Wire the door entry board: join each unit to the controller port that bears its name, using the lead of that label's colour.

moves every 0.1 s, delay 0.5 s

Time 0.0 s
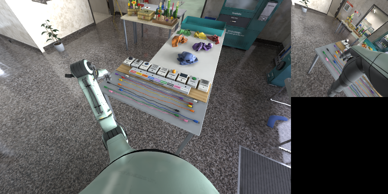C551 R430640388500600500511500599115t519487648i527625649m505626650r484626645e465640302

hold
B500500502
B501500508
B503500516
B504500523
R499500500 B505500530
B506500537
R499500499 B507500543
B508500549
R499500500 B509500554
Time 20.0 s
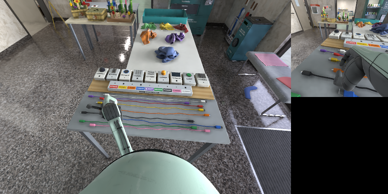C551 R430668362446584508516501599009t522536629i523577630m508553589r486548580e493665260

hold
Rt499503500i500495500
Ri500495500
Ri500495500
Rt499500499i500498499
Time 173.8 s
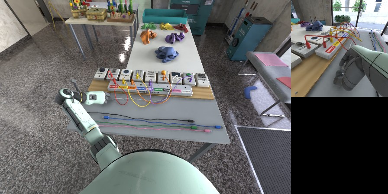C551 R426665386497584554600500506008t522537629i523577631m508553589r486548579e455642290

R507499499500482500500
R507499499501482500500
R507499498501481500500
R507499498500481500500
R507498499500482500500
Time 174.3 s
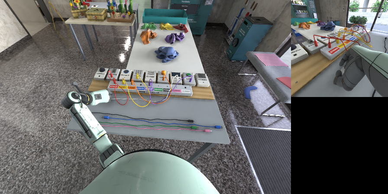C551 R429664385479584550592500538008t522537629i523577631m508553589r486548579e467652282

R507499499500482500500
R507499499500482500500
R507499499500481501500
R507499499500481501500
R507499499500482500500
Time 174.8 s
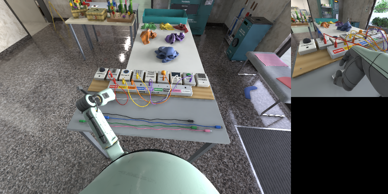C551 R432663383463584539573500568008t522537629i523577631m508553589r486548579e478658276

R506499499500482500500
R505499499500482500500
R505499499500484500500
R504499500500490501500
R502499500500496501500
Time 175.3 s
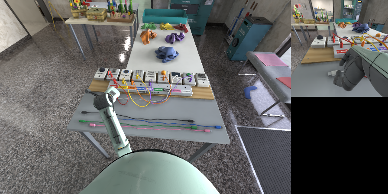C551 R435663382452584524544500590008t522537629i523577631m508553589r486548579e486661273

hold
R500500500500500500500
hold
hold
hold
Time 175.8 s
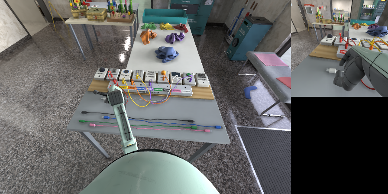C551 R437662381447584512522500598008t522537629i523577631m508553589r486548579e490661275

R494504501500496500500
R488508503500493500500
R487510504500492500500
R488510503500493500500
R492511502500496500500
R496513500
R498508500
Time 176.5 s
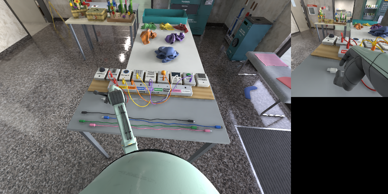C551 R434664382447584509516500599008t522537629i523577631m508553589r486548579e490661276

R499503500
Rt500502500i501496500
Rt500504500i501495500
Ri501495500
Ri500495500
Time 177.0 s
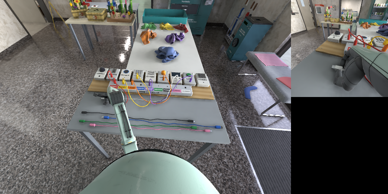C551 R431670383446584505509500600008t523537628i523577631m508553589r486548579e489660276

Ri500495500
Rt499499500i500498499
Rt500502499i501495498m500500498r500500498
Rt500505498i501494497m500499496r500500496
hold
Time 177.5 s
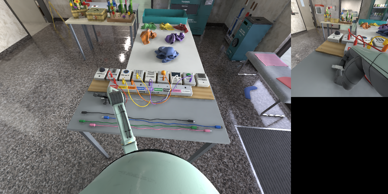C551 R431670383447584505510500600002t523540628i524571631m508553589r486548579e489660276

Rm500500496r500500496
Rm500500496r500500497
Rm500500496r500501497
Ri501494498m500500496r500501497
R500497498t500509497i502491496m500500496r500501497
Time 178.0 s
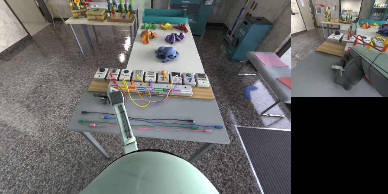C551 R430670383447584505509500600001t523540628i524569631m508552586r486548576e489660276

R499489494t501514493i503486492m500501497r500501497
R499478485500500497500i503486492m500501497
R500469471500500491500t501510496i501490494r500501498
R503471460500500488500t500508497i499491495m500501498r500501498
R507480453499500487500t500510496i499490494r500501498
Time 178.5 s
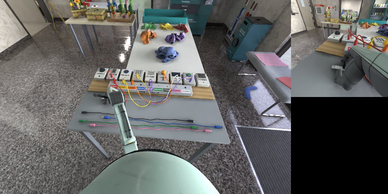C551 R431669382446584505509500600001t523540628i525568631m508552580r486550571e489660276

R517489455499500486500t501512495i502488494
R530493463499501486500t502513494i503487493
R541495472499500487500t502515493i503485491
R547496481499500487500t502516492i503484490
R551497488500500486500
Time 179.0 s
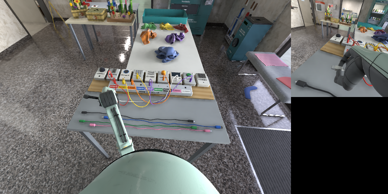C551 R432657365460592506510498600001t522541628i524568631m508554576r486551568e487661272

R551497492502500486500
R552498495503500486500
R552498497502501486500
R552499499501501485500
R552499499500501485500
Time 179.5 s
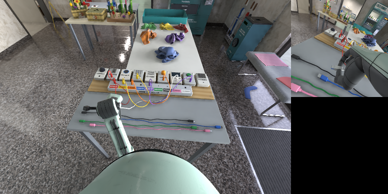C551 R455654351484598507510495599001t522541629i524568631m508554576r486551567e491664265

R552499499499502485500
R552498500498502485500
R552498500497502486500
R553499500496502486500
R552499501496502486500
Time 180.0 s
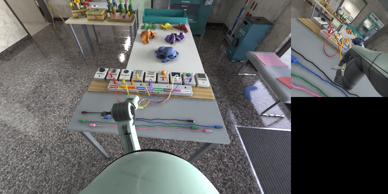C551 R485653350510599510508489599001t522541629i524568631m508554576r486551567e497665260

R552498502497501486500
R552497504499501486500
R551495508500501486500
R550494513500501485500
R548492518500501485500
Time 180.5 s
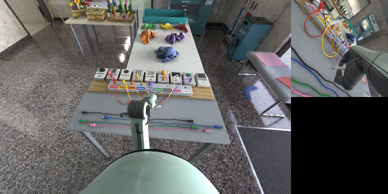C551 R515652349535594504509492599001t522541629i524568631m508554576r486551567e500665262

R544489523500500486500
R540487529500500486500
R535485535500500486500
R530484540501500486500
R525484544501500486500
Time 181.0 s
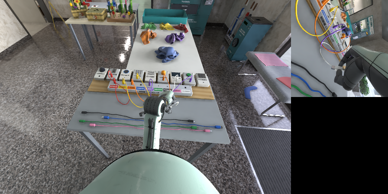C551 R543649355557582502508492599001t522541629i524568631m508554576r486551567e505664265

R521485546500500486500
R519490548501500486500
R519498549501500488500
R517509544501499491500
R513521534
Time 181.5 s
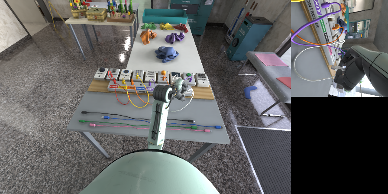C551 R563640374576565501507491599001t522541629i524568631m508554576r486551567e509659280

R508526522501499499500
R504521512
R501514505
R500508502t502515493i503485491
R500503501t501511495i502489494m500500499r500501500
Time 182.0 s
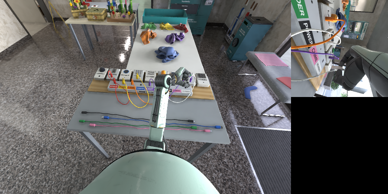C551 R573642398586551500506490599001t522541629i524568631m508554576r486551567e511653293

Rt501508497i501491496
hold
R500500500i501491495
hold
hold
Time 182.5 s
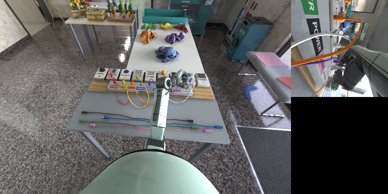C551 R574649402586551501505490599001t523541629i526568632m508554576r486552567e511653293

R500503499503499498500
R500505498505499496500
R499506499504499497500t501509496i502490495m500500501
R499506500i502491495
R500505500
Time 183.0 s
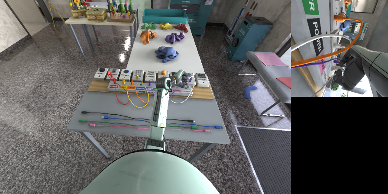C551 R574649402586551501505490599001t522541629i524568632m508554575r486552567e511653293

R500504500
R500503500
hold
Rt502510496i502489494
Rt502512495i502488493
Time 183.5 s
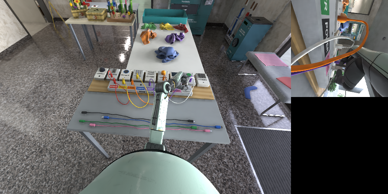C551 R574652401588547505503484599001t522541629i525568632m508554576r486552567e510655289

Rt502513494i503486492
Rt502515493i503485491
Rt502516492i501483490
Rt502517492i498484490
hold
Ri501483489
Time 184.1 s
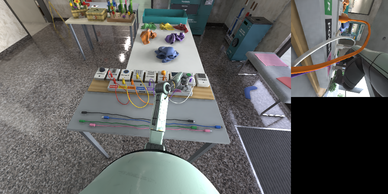C551 R574652401588547505503484599001t522541629i526568632m508554576r486552567e510655289

Rt503516492i503484490
Rt503513494i503486492m500500499
Rt502509496i501490495
hold
hold
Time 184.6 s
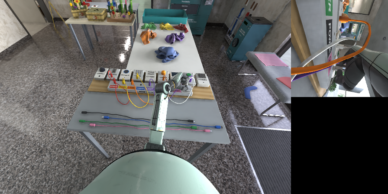C551 R574652401588547505503484599001t521541629i524568632m508554576r486552567e510656289

hold
R500503499t503512494i502487492m500500501r500499500
R500505498501500500500t502514494i502486492
R500505498t502515493i502485491
R501504499t503518491i503483489
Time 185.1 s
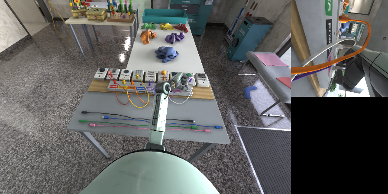C551 R574652401588547505503484599001t521541629i525568632m508554575r486552567e510655289

R501507499501500500500t504520489i503480487
R501511498t504522488i503478485
R501513498501500499500t505524486i505476483
R501513499501500500500t506526484i506473481
R501511498500500500500
R501511498
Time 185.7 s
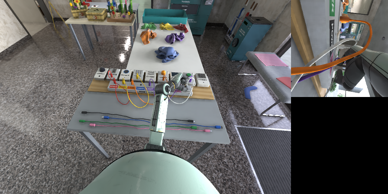C551 R574653401588547505503483598001t521541629i525568632m508554576r486551567e510656287

hold
hold
R501505499500500500500
R501501500i506473481
R501500500t505519489i504480486m500499503r500499503
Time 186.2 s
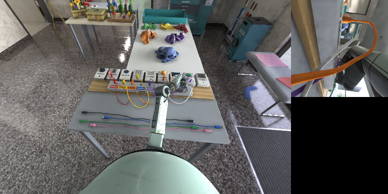C551 R574656401588546507503479598000t519542628i524569633m508554576r486551567e510657286

Rt503506496i501495494m500499507r500499506
Rt503496500i499506498m500497510r500500509
Rt502494500i498508498m500499509r500499507
R499500500t503493501i499507499m499501507r500499506
Rt501496501r500498504
Rt500499500i500500501
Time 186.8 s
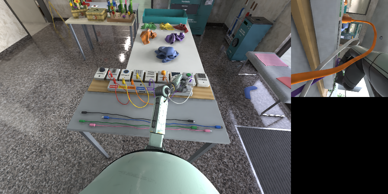C551 R574655401588547507503480598000t520542628i525569632m508553579r486550570e510657286

Rt499501500i500499501
hold
hold
R499499500500500503500
R497498500500500506500
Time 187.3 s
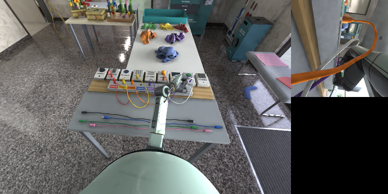C551 R574655401588546507503480598010t522536629i523577631m507553590r486548580e510657286

R495496500499500510500
R493495499498500514500
R493493499499501516500
R493490499499501515500
R488478500499500510500
R482467499
R484462499
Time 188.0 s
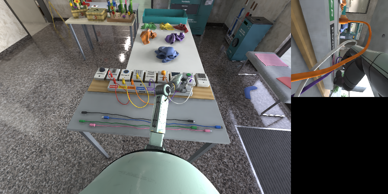C551 R572655401582556507505481598009t522536629i523577631m507553590r486548580e511656288

R491465499
R497473500
R500482501
R500490501
R500496500
